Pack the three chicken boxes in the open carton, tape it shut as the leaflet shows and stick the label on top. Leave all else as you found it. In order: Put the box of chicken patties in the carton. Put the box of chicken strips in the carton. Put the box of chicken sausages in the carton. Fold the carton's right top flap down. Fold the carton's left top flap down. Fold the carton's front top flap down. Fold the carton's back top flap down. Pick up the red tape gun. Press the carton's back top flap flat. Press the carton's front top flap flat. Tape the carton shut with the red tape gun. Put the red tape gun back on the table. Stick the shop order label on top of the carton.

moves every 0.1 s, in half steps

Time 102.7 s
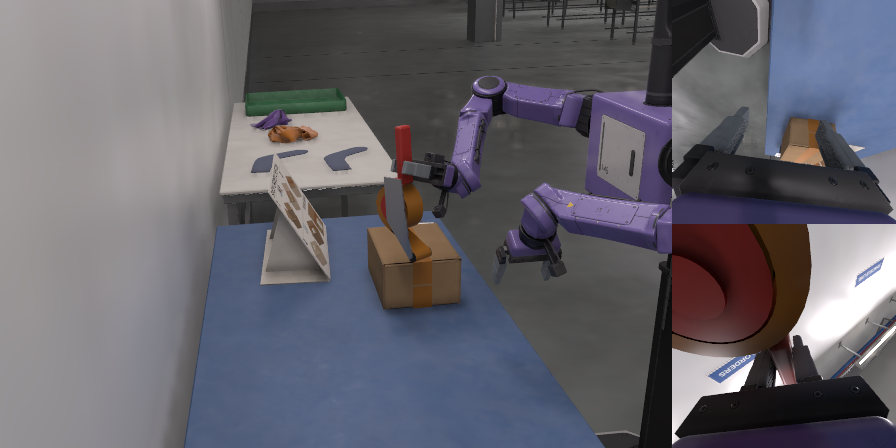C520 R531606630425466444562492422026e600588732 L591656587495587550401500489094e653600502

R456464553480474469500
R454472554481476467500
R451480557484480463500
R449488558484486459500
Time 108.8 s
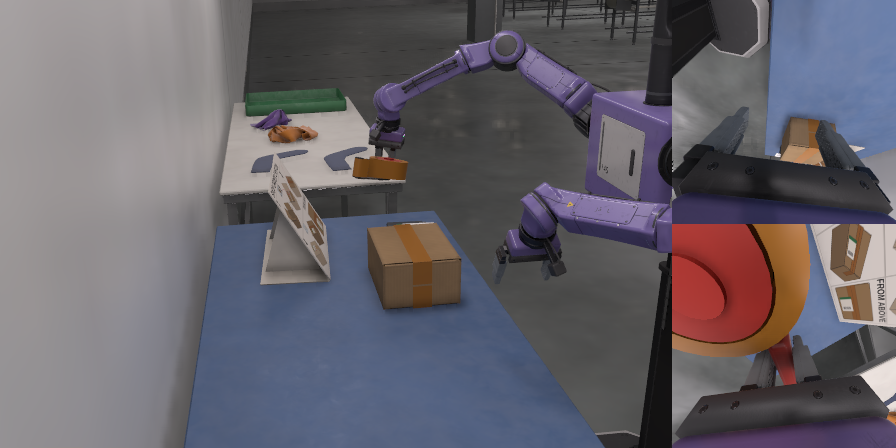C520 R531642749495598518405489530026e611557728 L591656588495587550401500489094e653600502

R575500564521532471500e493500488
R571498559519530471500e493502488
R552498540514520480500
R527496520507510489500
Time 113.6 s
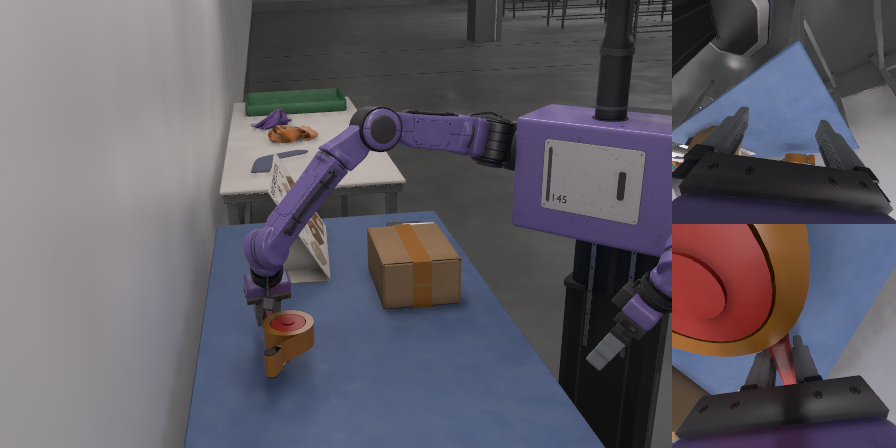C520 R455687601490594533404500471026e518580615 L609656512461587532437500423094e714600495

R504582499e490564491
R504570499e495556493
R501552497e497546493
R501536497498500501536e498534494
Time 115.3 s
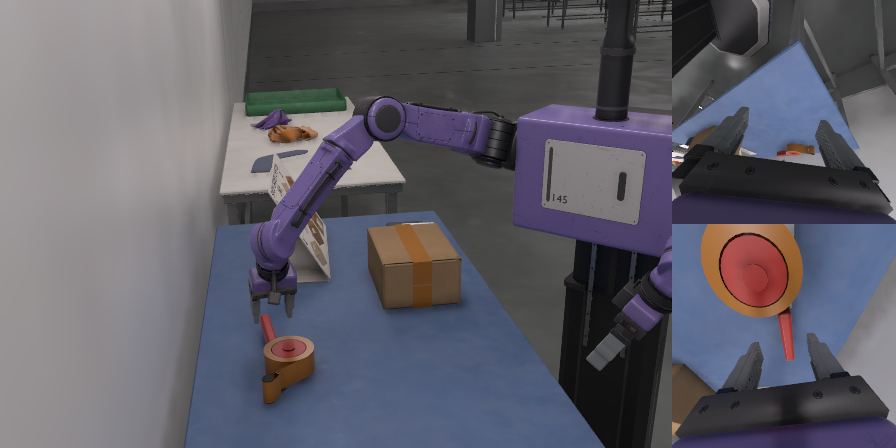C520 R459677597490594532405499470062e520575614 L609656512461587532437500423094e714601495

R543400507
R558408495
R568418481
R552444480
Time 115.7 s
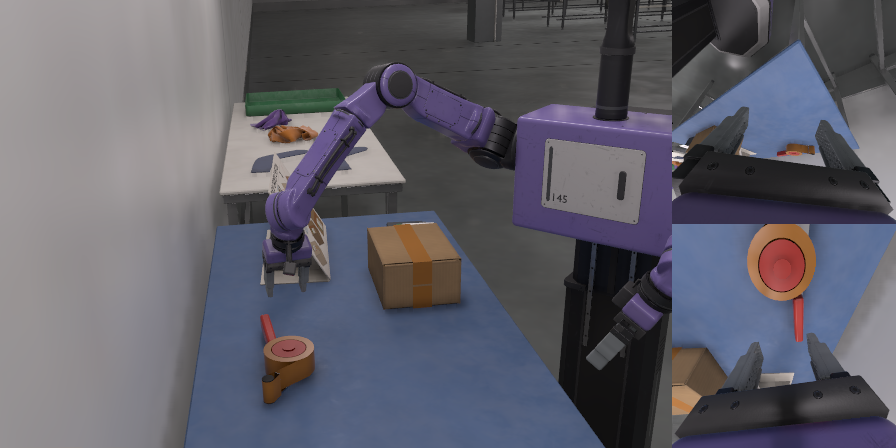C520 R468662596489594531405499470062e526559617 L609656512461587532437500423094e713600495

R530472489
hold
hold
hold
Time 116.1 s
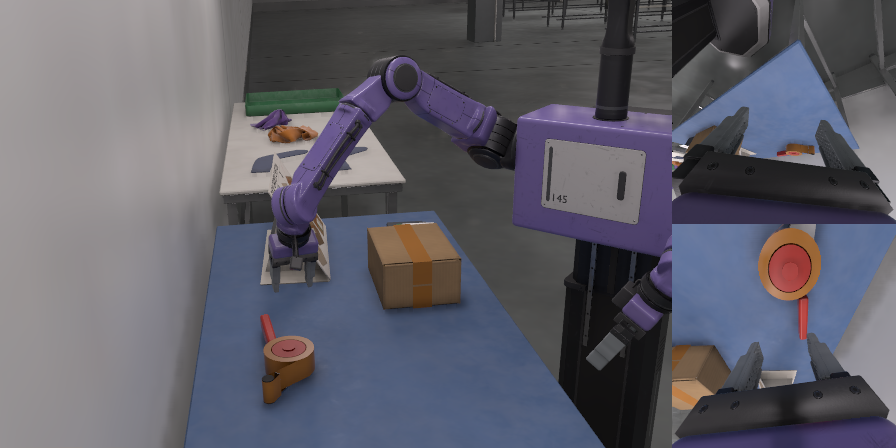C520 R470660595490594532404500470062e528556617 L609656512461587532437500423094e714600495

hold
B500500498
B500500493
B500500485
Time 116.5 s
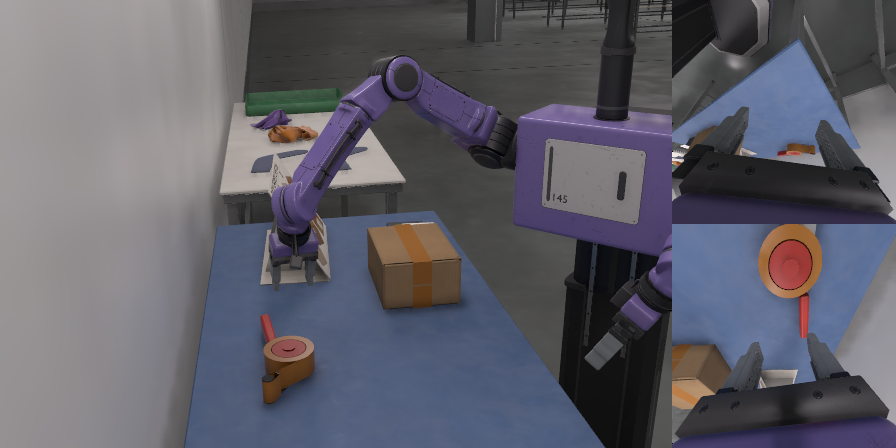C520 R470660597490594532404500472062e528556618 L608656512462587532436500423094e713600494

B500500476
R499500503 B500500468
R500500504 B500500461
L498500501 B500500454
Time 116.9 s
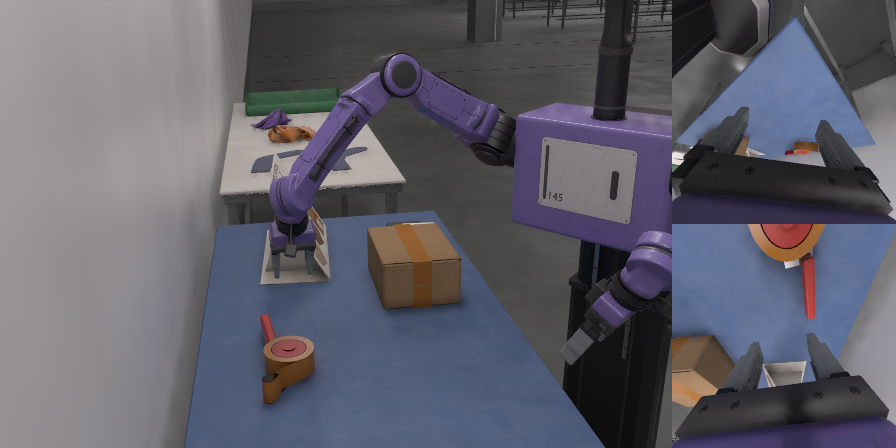C520 R470660614494594533402500481062e529556628 L598656517465587536429500430094e702600489

B500500447
B500500441
R499500503 L499500503 B500500435
B500500430
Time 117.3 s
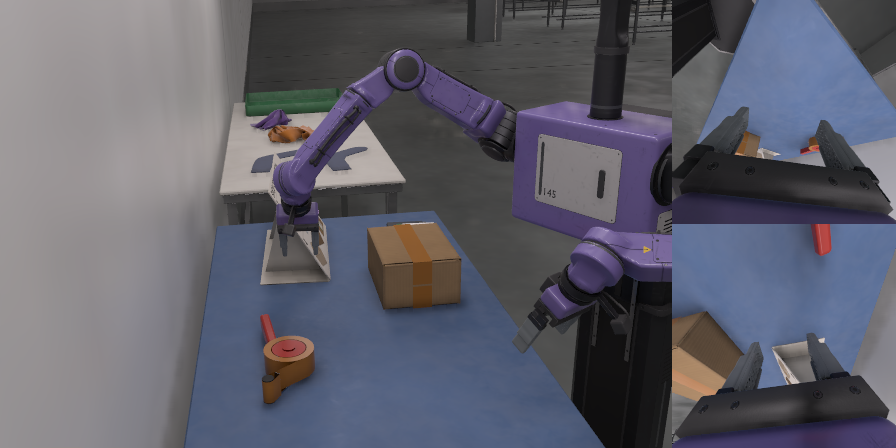C520 R473660646500594534400500499062e534556647 L582656527472587541417500444094e681600481

B501500425
B501500422
B500500418
R501500502 B500500416
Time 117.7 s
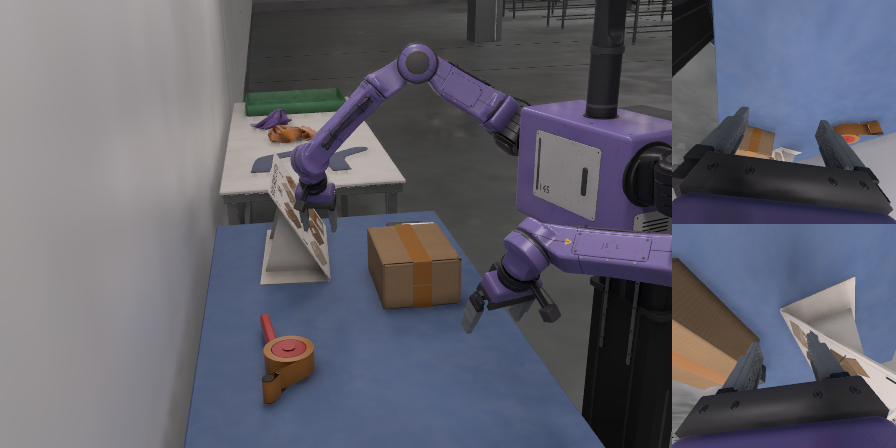C520 R486660685508594533403500522062e545556672 L564656544483587547406500465094e650600476

L501498502 B501500415
B501501414
B500501413
B500501415
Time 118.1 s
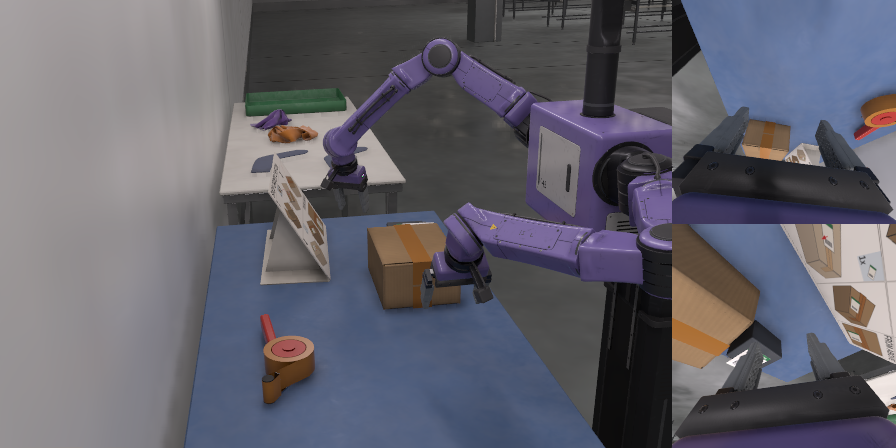C520 R510660722516594530411500546062e563556695 L549656566495587550401500489094e616600479

B501501417
B501501419
B501501421
B501501426
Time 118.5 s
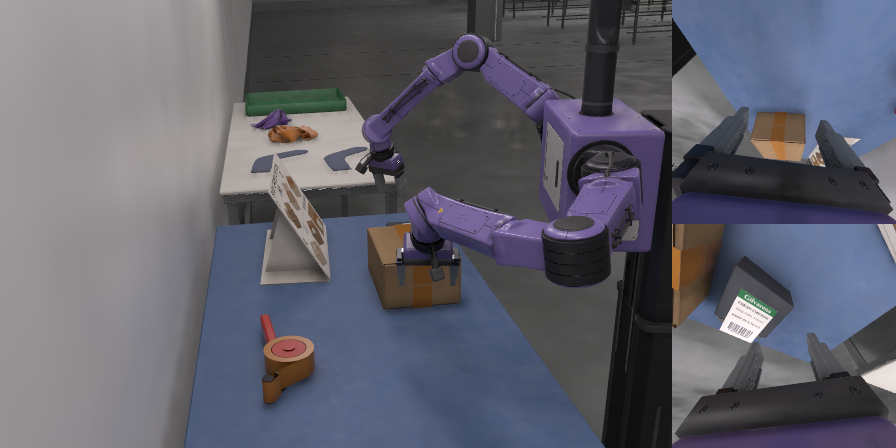C520 R539660751522594525424500565062e585556712 L541656590507587549401500513094e585600490

B501501431
B500501435
R499498498 B500501441
B501501448
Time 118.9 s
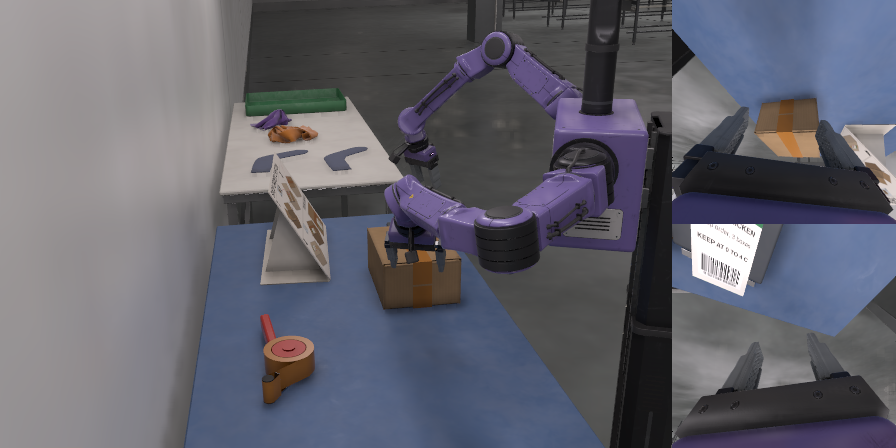C520 R567660768526594521438500578062e606556721 L539656609515587547405500531094e563600503

B501501456
R497500497 L499500496 B500501462
B500501469
B501501478
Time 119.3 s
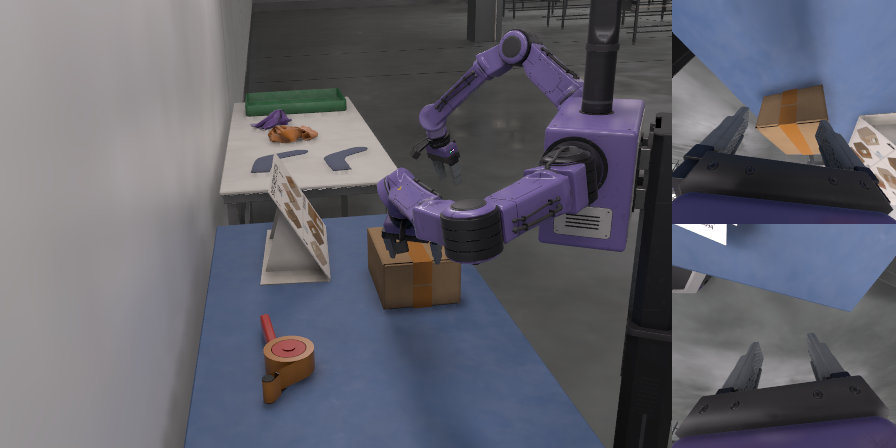C520 R583660775528594518446500584062e619556725 L540656620520587546409500541094e551600513

B501501486
R495500498 B500501493
hold
hold
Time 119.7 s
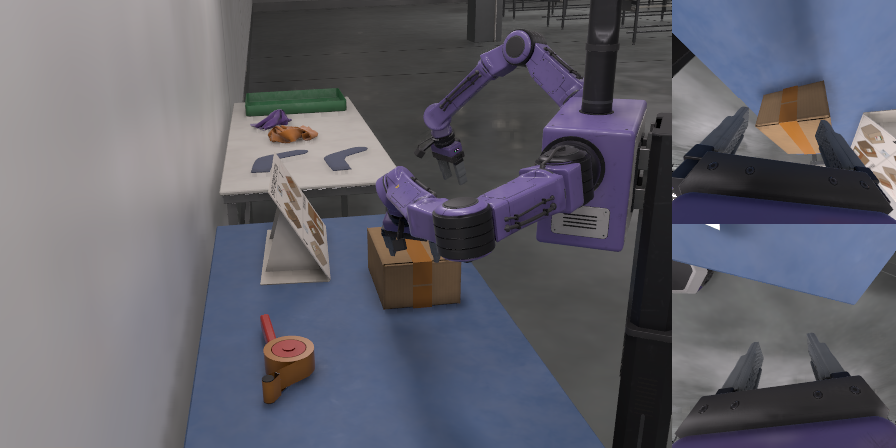C520 R586660776529594517448500585062e621556726 L540656622521587545409500542094e548600516

hold
hold
hold
hold
R500502489492512507478 B500500500
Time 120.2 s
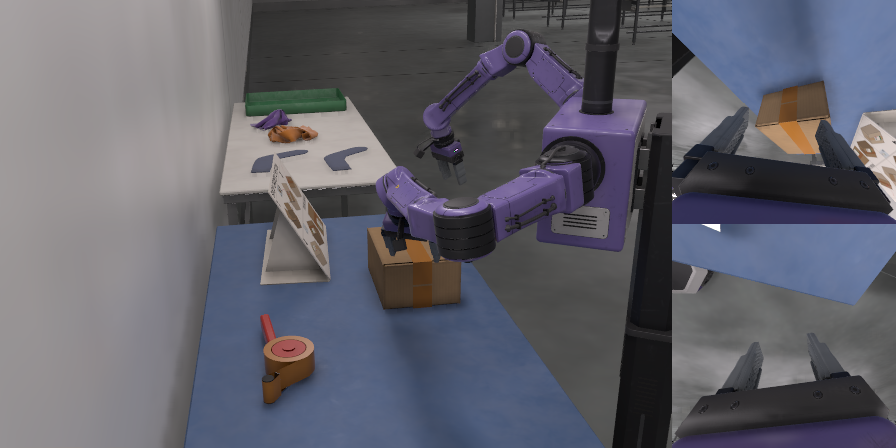C520 R585660776529594517448500585062e621556725 L540656622521587545409500542094e549600516

R500506478484524515500
R500508472477532519500
R500510472475534520500
R498510473474534521500
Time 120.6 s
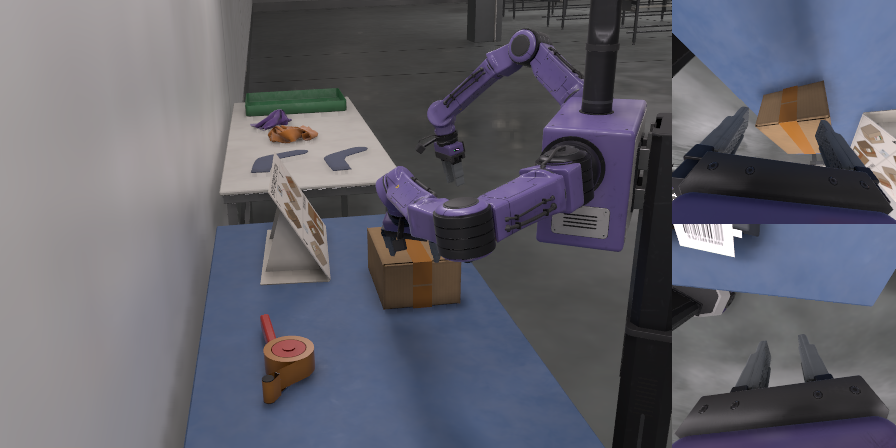C520 R585662771520598501464506593040e626556729 L540656622521587545409500542094e549600516

R498508471474536521500
R498508471474536521500
R498506471475536520500e551512528
R498508471475536520500
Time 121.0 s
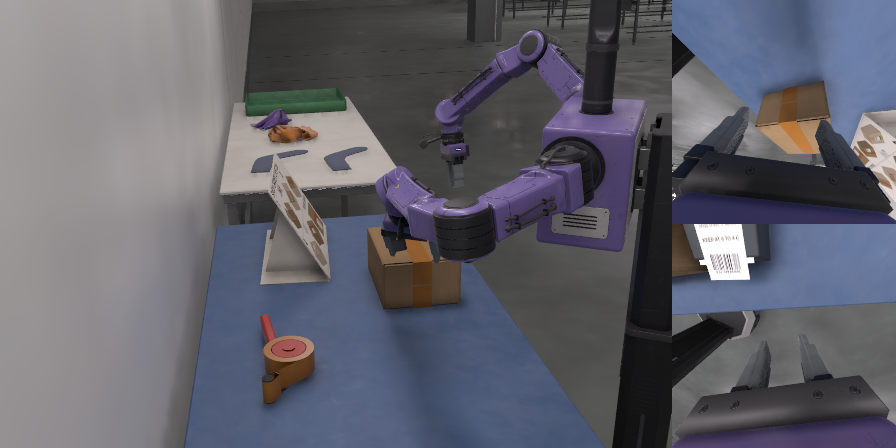C520 R585663767508599485480516597040e633558733 L539656622521587545409500542094e549600516

R498506471476534522500
R496506472474534523500
R496506474474536523500
R496506474474536521500
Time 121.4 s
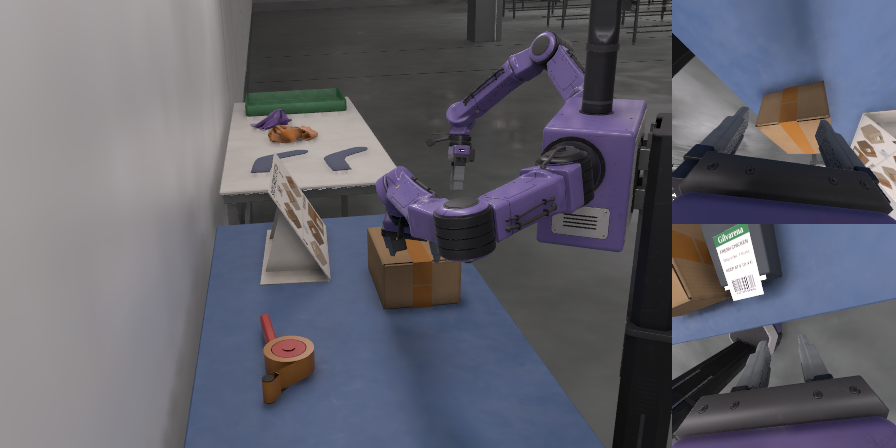C520 R584664762489595470500531595040e642560738 L540656622521587545409500542094e549600516

R496504474475536520500
R495504474475534520500
R495504474475534520500
R495504476474534521500
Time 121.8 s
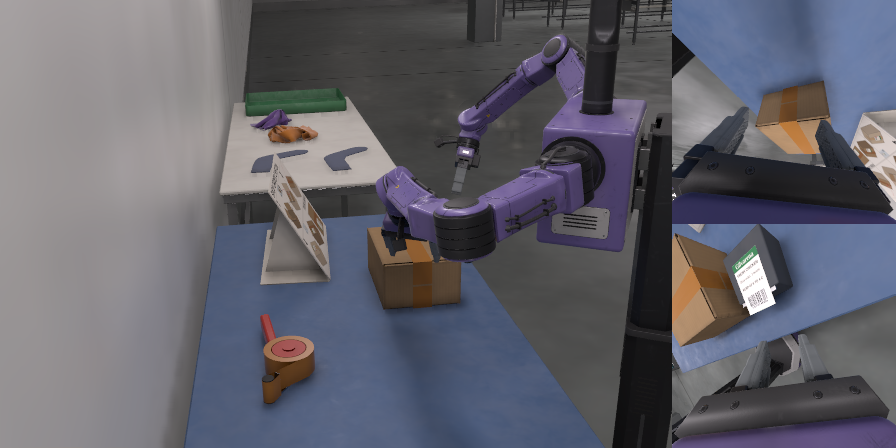C520 R583665757471587460514545588040e651564740 L540656622521587545409500542094e549600516

R495502476474536521500
R497504475474536521500e555522509
R495502476476536522500e544516505
R496502478476534522500e539512502
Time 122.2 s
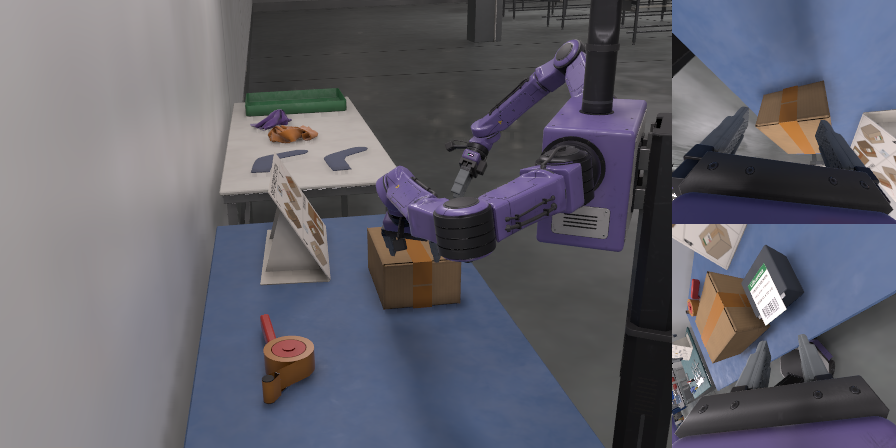C520 R583665753452576456525560576040e660567742 L540656622521587545409500542094e549600516

R496502478476534522500e537516503
R496502478475534520500e535514502
R497502480474536521500e530514501
R497502480474536521500e528514500
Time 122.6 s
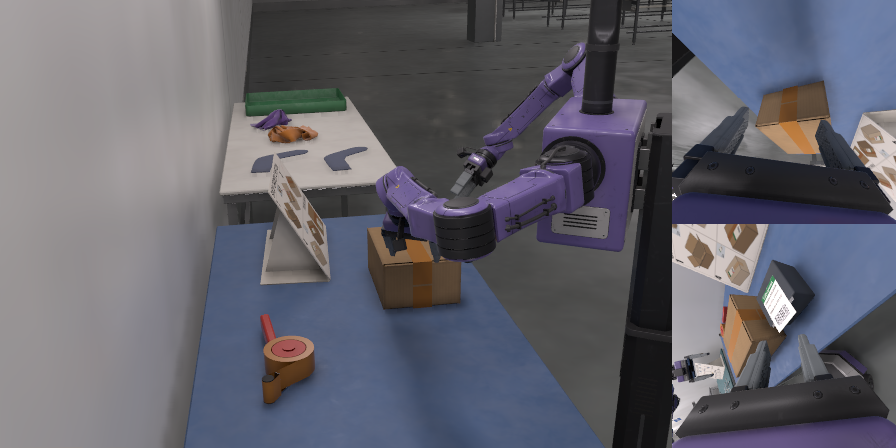C520 R582666750436564458531572562040e666569742 L540656622521587545409500542094e549600516

R497502482475536520500e526516501
R497502482475536520500e526516501
R497500482476534522500e524518502
R498502484476534522500e522520502
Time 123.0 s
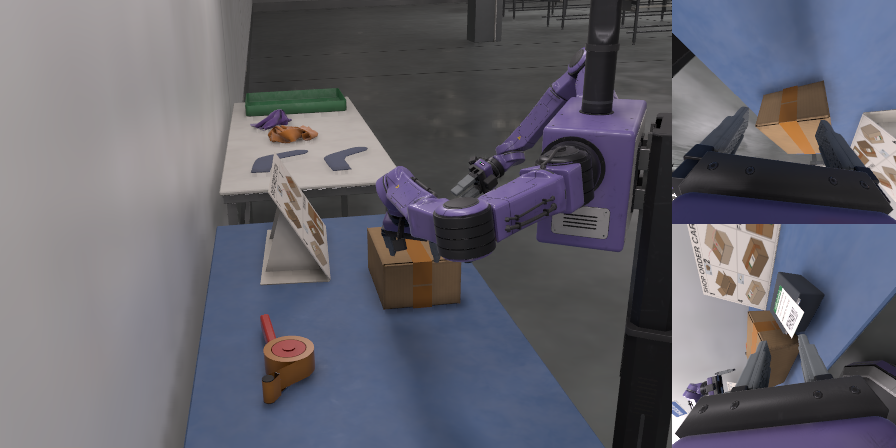C520 R581666746419548465532585542040e670572743 L540656622521587545409500542094e549600516

R498502484476534522500e518522504
R498502484475536520500e514522503
R501502485474536521500e512522504
R501502485474536521500e508524505
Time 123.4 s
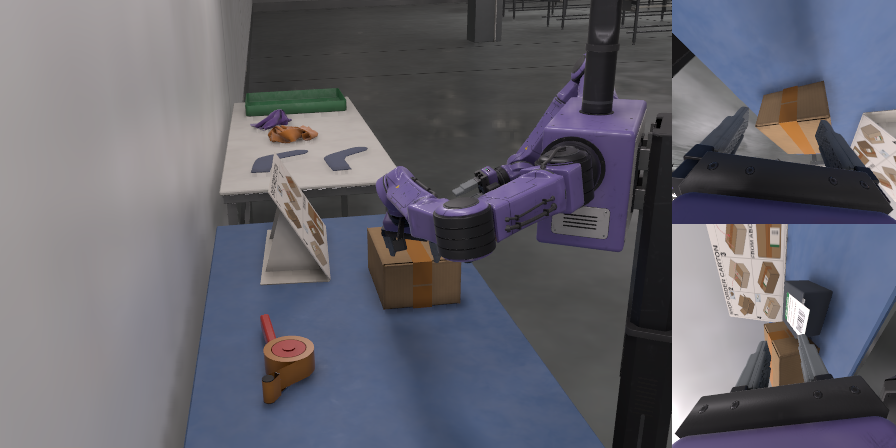C520 R581666744410535476529592525040e673576743 L540656622521587545409500542094e549601516

R501502487475536520500e507528506
R501502487475536520500e505530507
R502502489477534519500e500532506
R501500491484524515500e498524505
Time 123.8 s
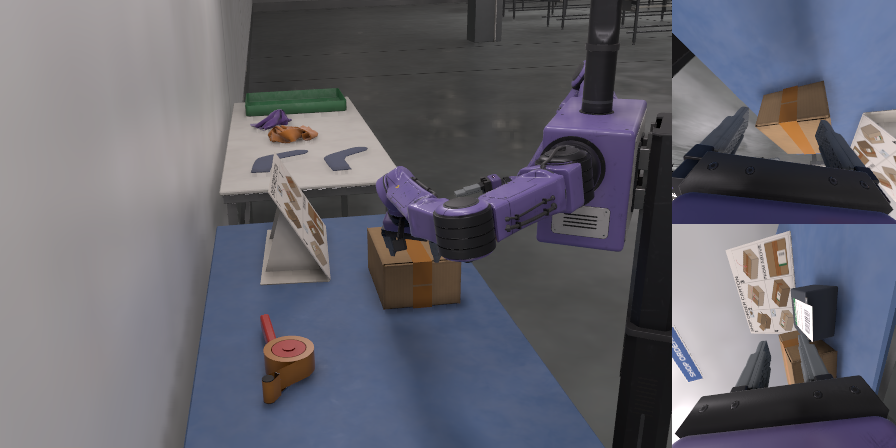C520 R582667742402520493520598504040e674580744 L540656622521587545409500542094e549600516

R500500496e499514503
hold
hold
hold
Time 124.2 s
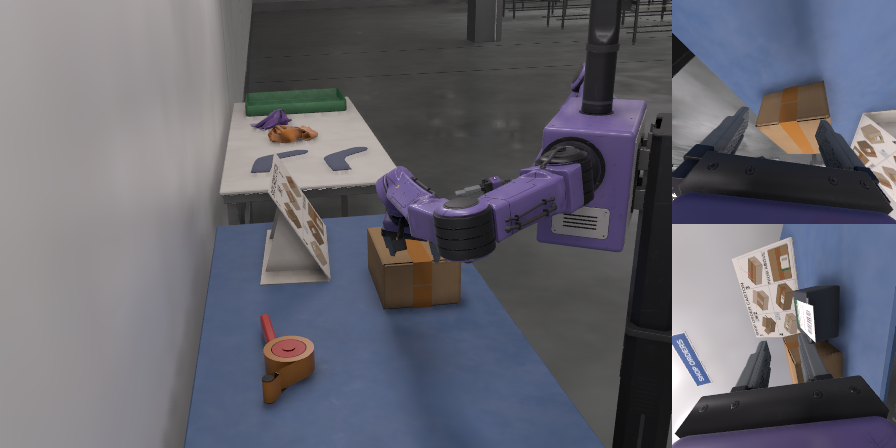C520 R582667741402518496518598501040e674582745 L540656622521587545409500542094e549601516

R488526496e504536505
R478554491498500501500e521582505
R469572490e560630488
R468572495500502500500e591660464
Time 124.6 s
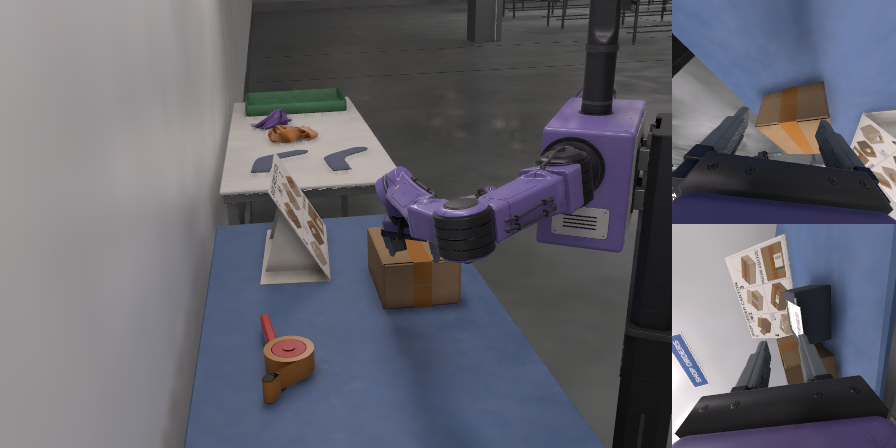C520 R578675740402517496517599500040e677593745 L539656622521587545409500542094e549601516

R463560497e583656449
R460548500e552632451
R448530498
R443520496
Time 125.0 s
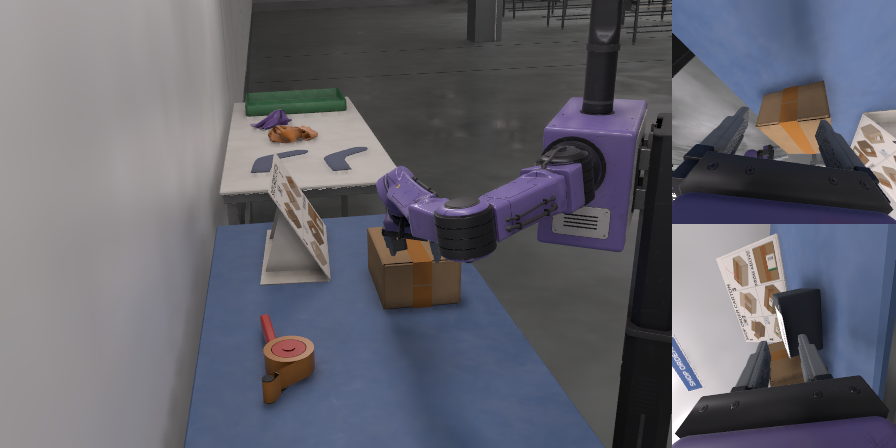C520 R570683739401517497517599501040e688617737 L540656622521587545409500542094e549600516

R450512497
R463508499e491540486
R480502499
R491500499
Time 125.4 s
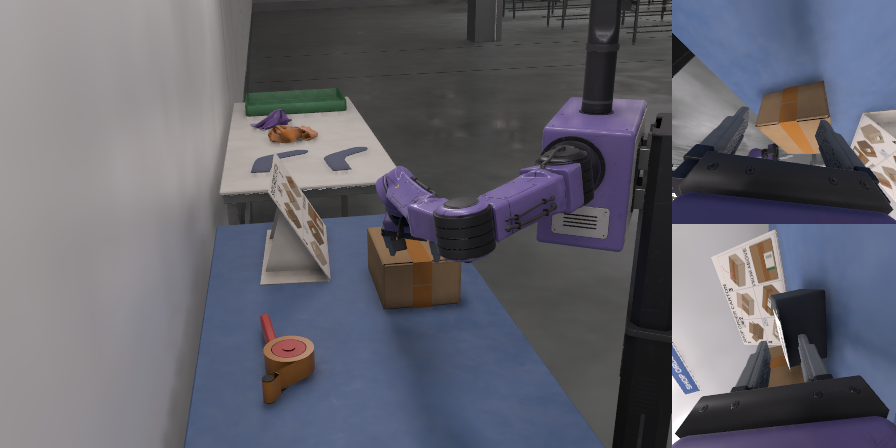C520 R564684739402517496517599501040e686625735 L540656622521587545409500542094e549600516

hold
R498500501500502500460
R500500500
hold
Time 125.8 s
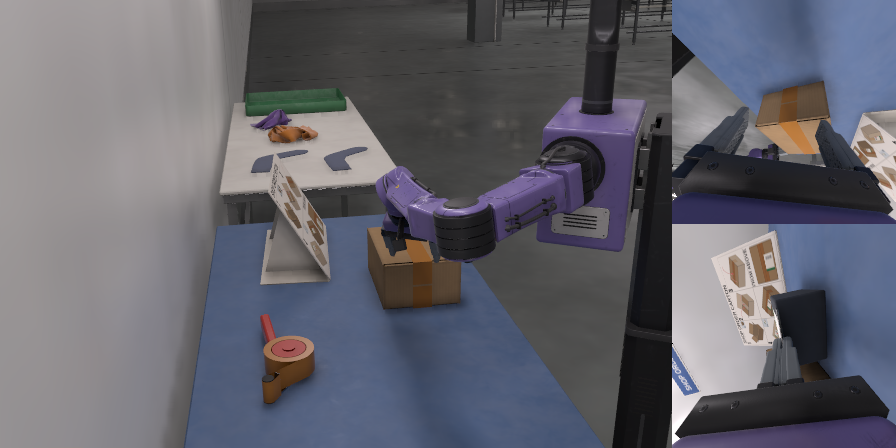C520 R564684739401517497517599501000e686626734 L540656622521587545409500542094e549600516

hold
hold
hold
hold
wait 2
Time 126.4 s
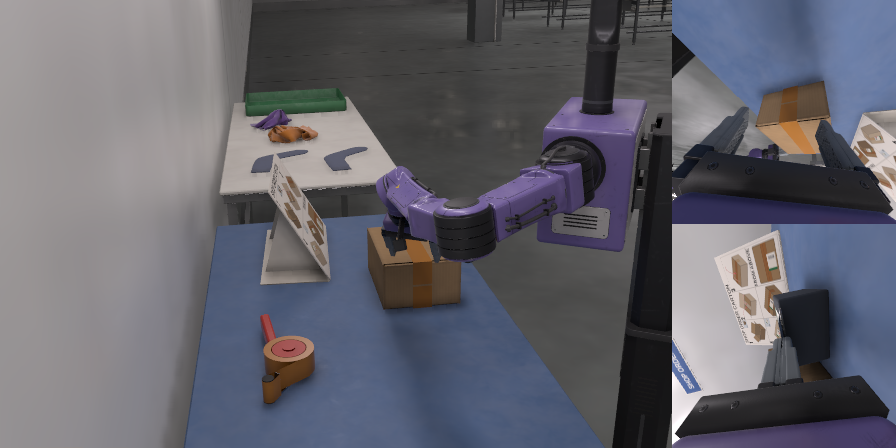C520 R564683739401516497516599501000e686626734 L540656622521587545409500542094e549600516

Re493488509
L500500500500500500460
R506498500e491468521 L510496522498490501460
R513482500e496452523 L526488552496476501460
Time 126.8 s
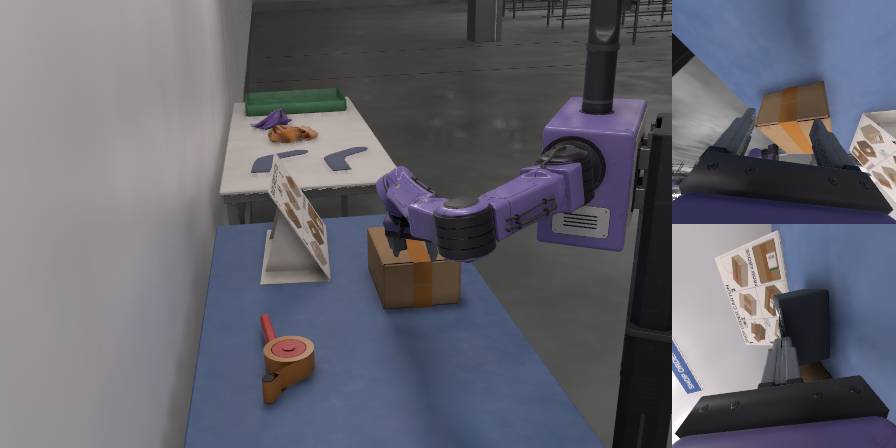C520 R564683739401516497516599501000e685624735 L540656622521587545409500542077e548600516

R520466501e501436525 L544482582494462500461
R526454501 L552478594494456500500
R529444502 L554476599494454502500
R530432501500498500500 L552476598494454502500e440484614
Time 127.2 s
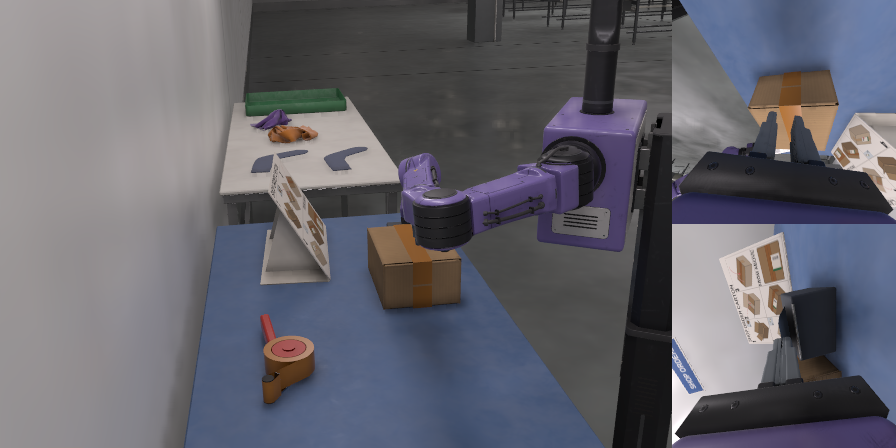C520 R568676739402517498517599500000e686612740 L548653637510589545402501519022e540599528

R528422496 L552478598494454502500
R524418491 L551478596494454502500
R513418482501492497500e427350504 L542482576496462501500
R497418469502482495500e427366489 L525488544
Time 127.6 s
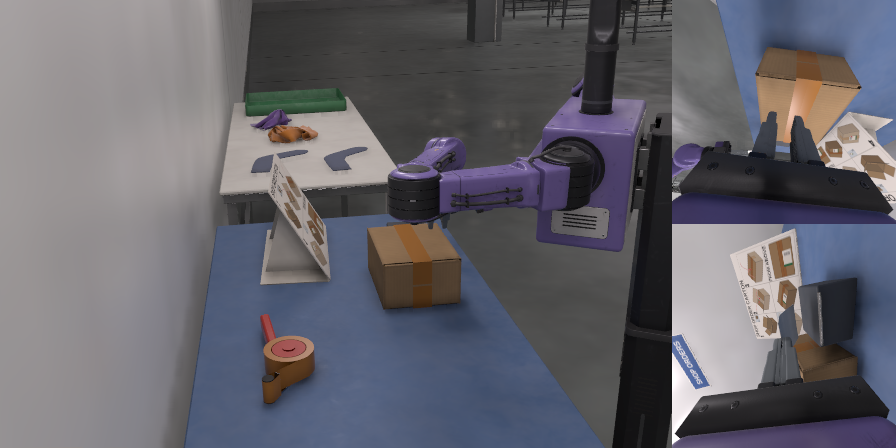C520 R572665738402518496518598500000e674584745 L555650651498590543400500496022e531594550

R476420447506468493500e425382481 L511494517500490500500
R455426427505460492500e430402477
R448440419507454491500e436426477
R452456424507454489500e438442476
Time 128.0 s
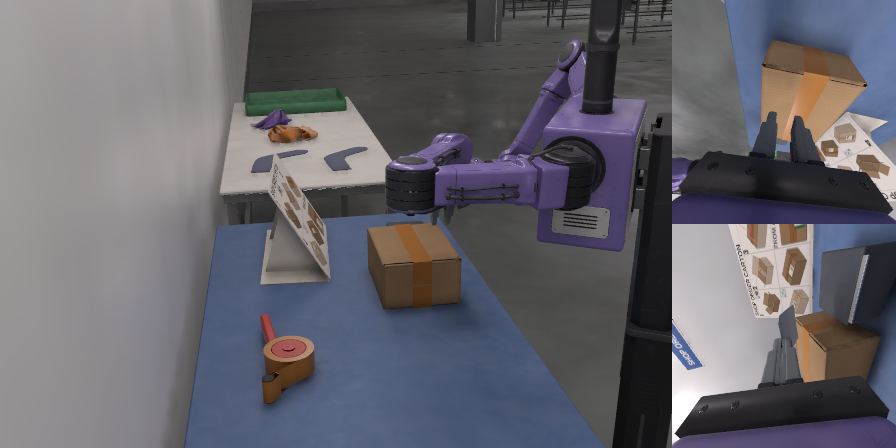C520 R566651728406523476522597508000e662566742 L557648655495591542401500489022e531593554

R466472438507452491500e438454478
R479480450508452493500e439464480
R486488458508452493500e438474483
R490490461509452495500e440478482
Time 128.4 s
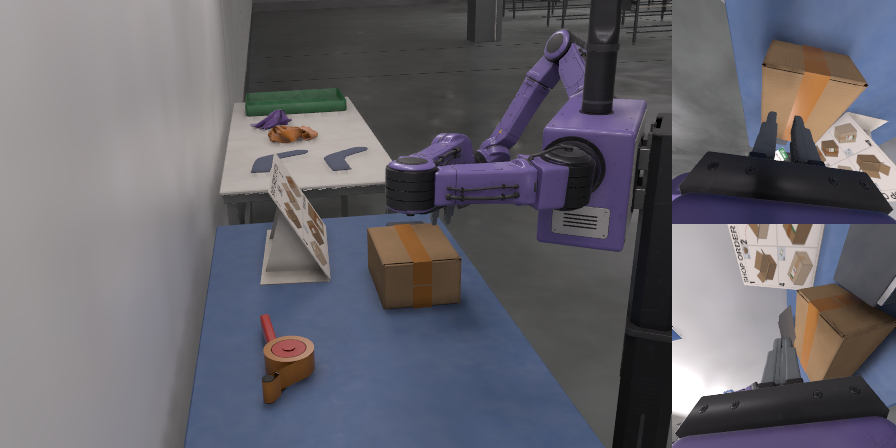C520 R562647718417529453523595519000e651559738 L557648655495591542401500489022e531593554

R490494461507452495500e437484481
R492494460507454495500e437488481
R492496462506454493500e439492480
R492496462508454493500
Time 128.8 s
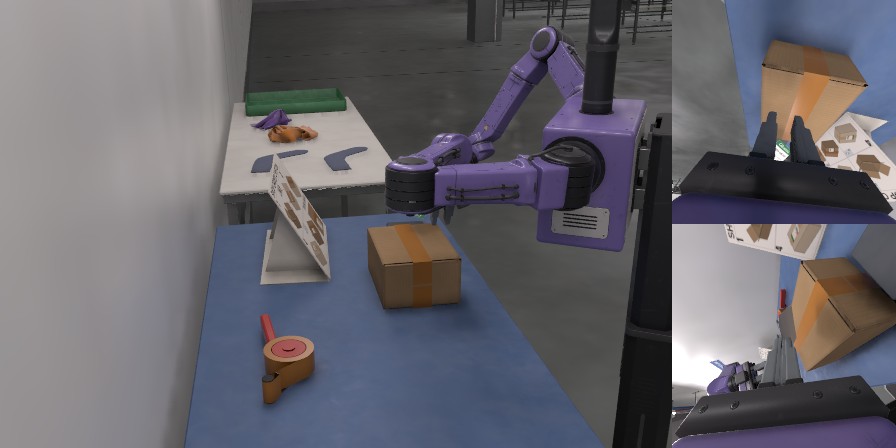C520 R560646712432533435520594527000e641557735 L557648655495591542401500489022e531593553

R493496464509452495500
R494496466509452495500
R496498467509452495500
R497498469508454493500
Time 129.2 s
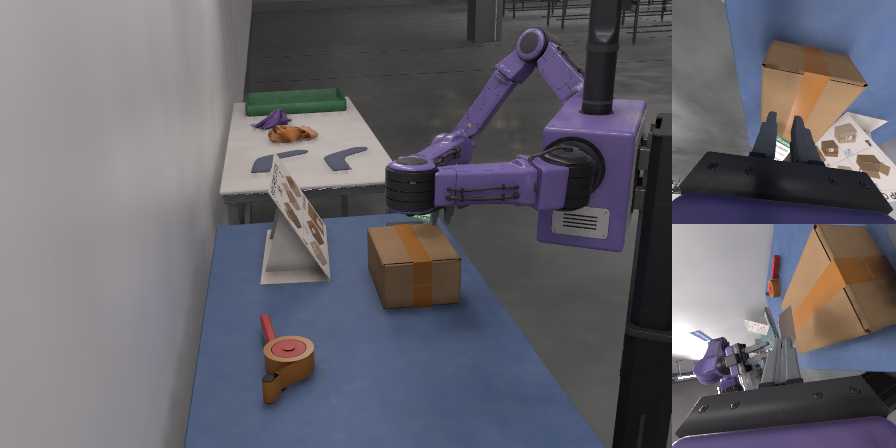C520 R559645706456540419513592538000e631557731 L557648655495591542401500489022e531593553

R494498468509454495500
R494498466507454495500
R489500459508454493500
R482500451508454493500
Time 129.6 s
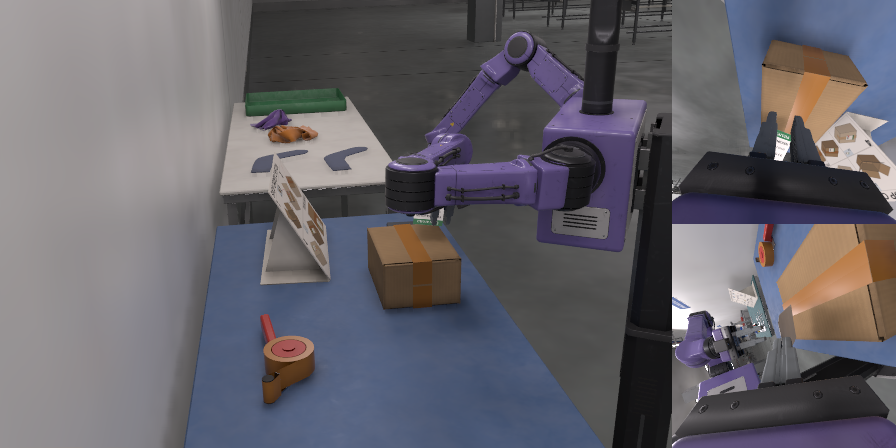C520 R558645701478544413506590544000e621558727 L557648655495591542401500489022e531593553

R478498446508454493500
R475500445508452493500
R482500458507462495500
hold
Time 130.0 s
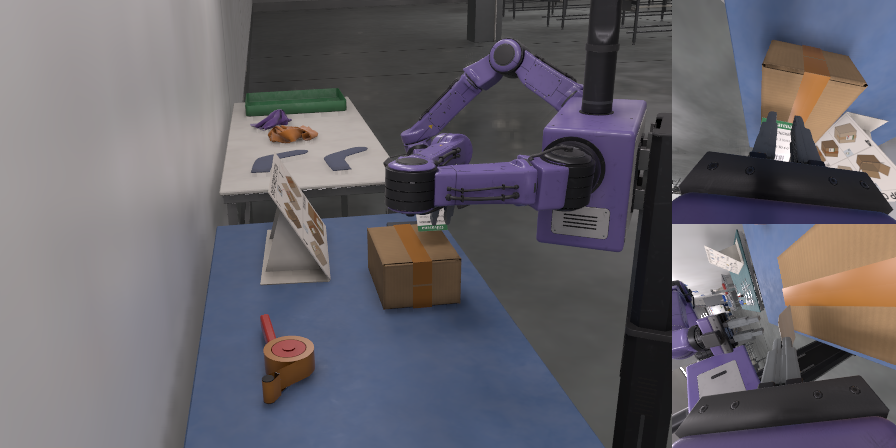C520 R554645691507549413496587549000e610562721 L557648655495591542401500489022e531593553

R496500491
hold
hold
hold
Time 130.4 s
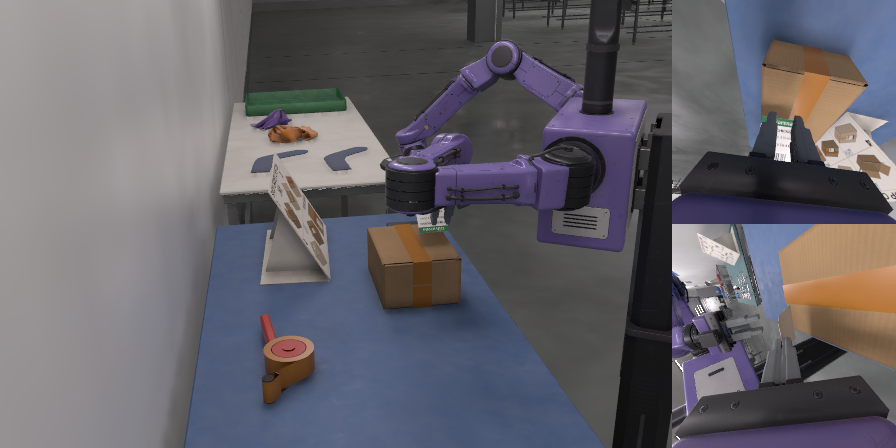C520 R554645690510550414494587550000e609562720 L558648655495591542401500489022e531593553

hold
hold
R501500502 L499500498
R499500503
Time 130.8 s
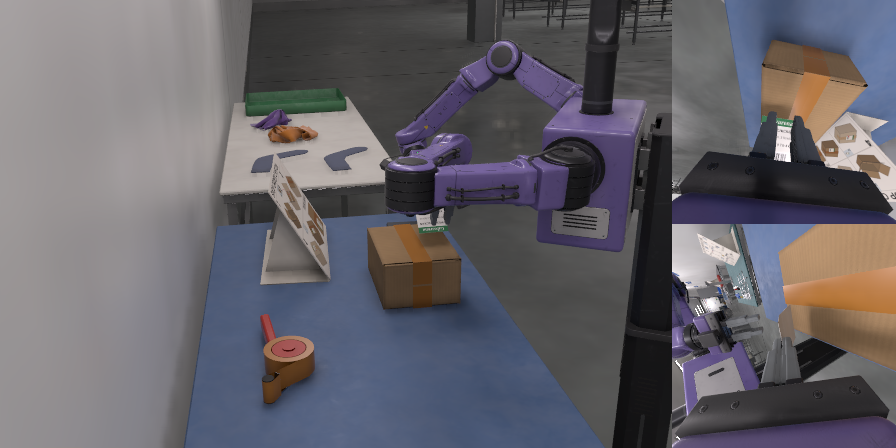C520 R553645690510550414495587550000e609562720 L557648655495590542401500489022e531593553

hold
hold
L498500501
hold
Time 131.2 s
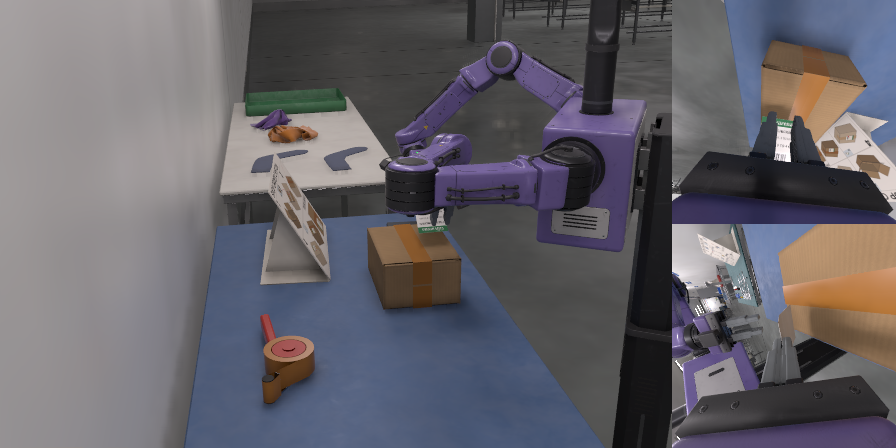C520 R553645690510550414495587550000e609563720 L557649655495590542401500489022e531593553

hold
R502520495 L501504508
R503540490 L499508515
R503556486 L498514522
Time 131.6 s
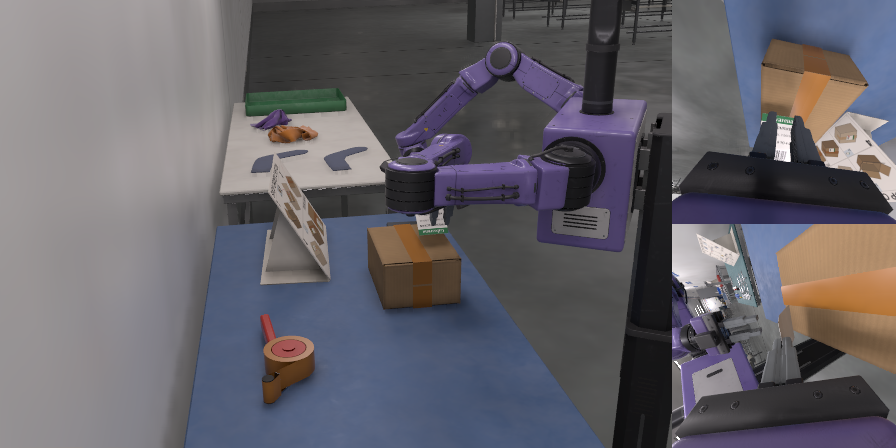C520 R553646690510550414494587550000e608564720 L557649656495590542401500489022e531593554

R501558487 L497514525e497512527
R500552496 L497514525e498516529
R500544504 L498514524
R500536513 L498514524
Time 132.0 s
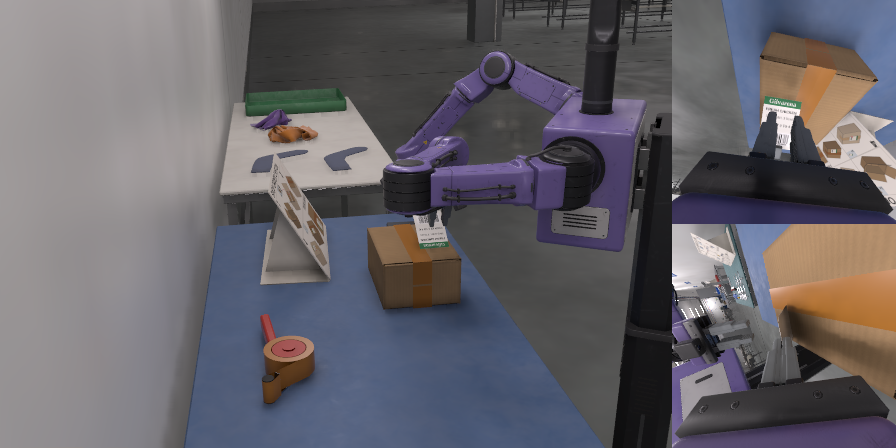C520 R553657688510550414495587549000e605569720 L557652660495591542401500489022e530596559

R500532517 L498516524500500500500
R500532517 L496524529
R498532518 L496532534
R499532515 L495540538
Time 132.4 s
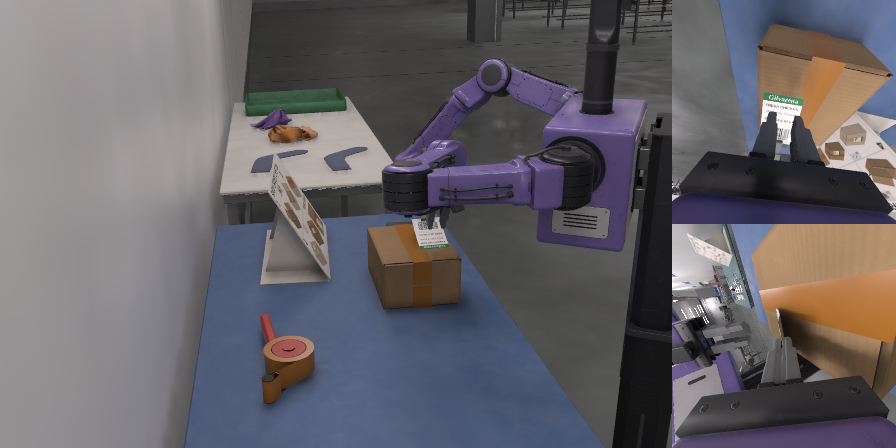C520 R553662691510550414495587549000e603574721 L556655665495591542401500489022e530597564

R497530514 L496544540
R498530511 L497546537e504530539
R499528509 L496548536e505532537
R500520506 L497546527e505534526
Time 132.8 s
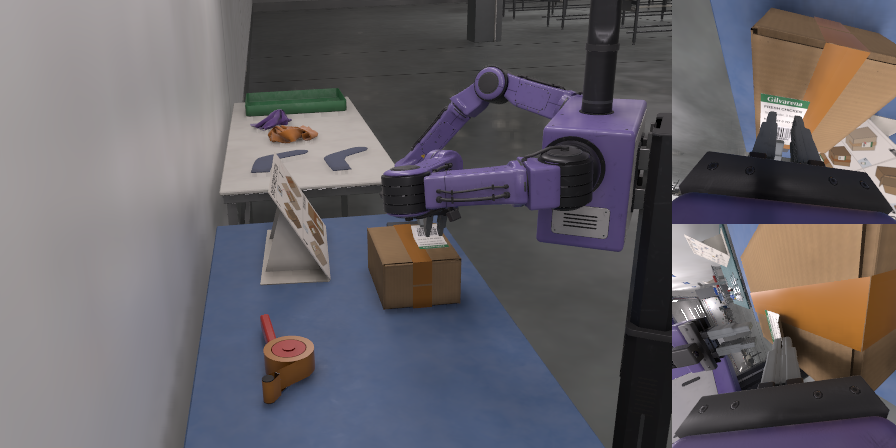C520 R553667693510550414495587549000e602579722 L555663672495591542401500489022e530602570

L497544520
L500538511
L500530504
L499518503
